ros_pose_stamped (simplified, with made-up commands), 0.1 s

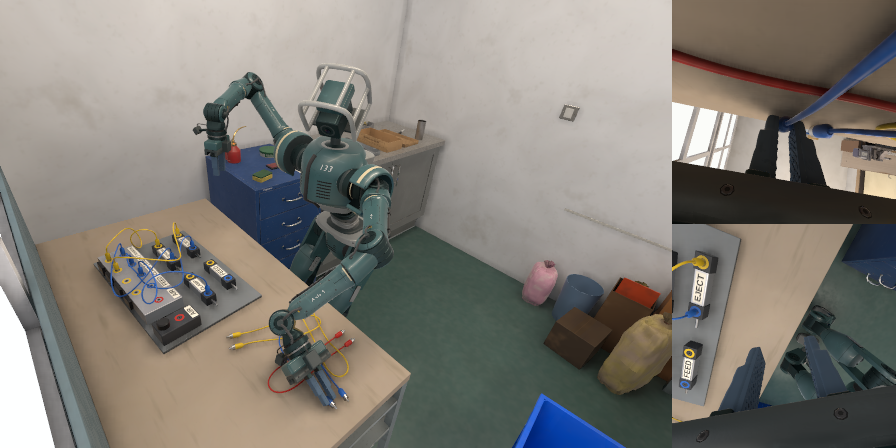R 363 -260 263, 2 1 -100, -78 -62 -2, 40. L 530 563 17, -5 83 -56, -100 -5 1, 12. Base. Camera 908 906 817, -61 -60 -52, -73 67 8
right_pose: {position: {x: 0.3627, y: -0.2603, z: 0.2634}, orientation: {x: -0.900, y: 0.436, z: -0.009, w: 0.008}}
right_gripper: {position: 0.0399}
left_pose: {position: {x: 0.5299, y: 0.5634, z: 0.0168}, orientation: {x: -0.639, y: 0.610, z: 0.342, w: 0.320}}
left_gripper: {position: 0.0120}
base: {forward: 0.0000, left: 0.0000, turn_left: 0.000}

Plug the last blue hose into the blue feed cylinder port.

right_pose: {position: {x: 0.3625, y: -0.2600, z: 0.2638}, orientation: {x: -0.900, y: 0.436, z: -0.009, w: 0.008}}
left_pose: {position: {x: 0.5297, y: 0.5513, z: 0.0517}, orientation: {x: -0.626, y: 0.621, z: 0.340, w: 0.327}}
left_gripper: {position: 0.0000}
base: {forward: 0.0000, left: -0.0001, turn_left: 0.000}
